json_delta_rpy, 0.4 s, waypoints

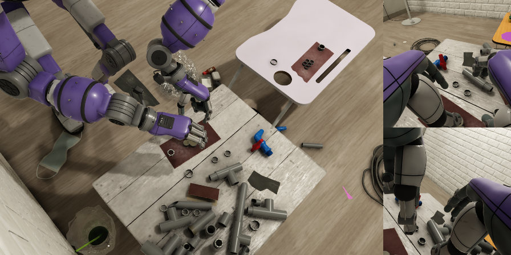R 581 57 461, 33 35 -88, 75 46 47, 60, tips 15 9 124, 21 84 125, 4 84 125, -13 85 122. L 545 105 462, 34 -31 -89, -68 -73 -1, 31, tips 15 -15 124, 15 -78 126, 6 -43 74, -10 -40 66. Camera 874 -299 1329, -32 38 -87, 69 72 7

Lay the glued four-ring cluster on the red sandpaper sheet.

{"done": true}
